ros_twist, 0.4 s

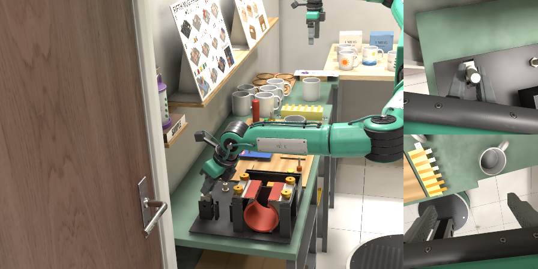R 516 -396 307, 0 0 -100, 0 -100 0, 110. L 610 644 112, 49 -10 -87, -26 -97 -4, 16. Base. Camera 69 1851 849, 38 -84 -39, -92 -38 -7

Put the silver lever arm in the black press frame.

right_twist: {linear: {x: 0.000, y: 0.000, z: 0.000}, angular: {x: 0.00, y: 0.00, z: 0.00}}
right_gripper: {position: 0.110}
left_twist: {linear: {x: -0.002, y: -0.001, z: -0.013}, angular: {x: -0.01, y: 0.01, z: 0.00}}
left_gripper: {position: 0.001}
cmd_vel: {linear: {x: 0.000, y: 0.000}, angular: {z: 0.000}}
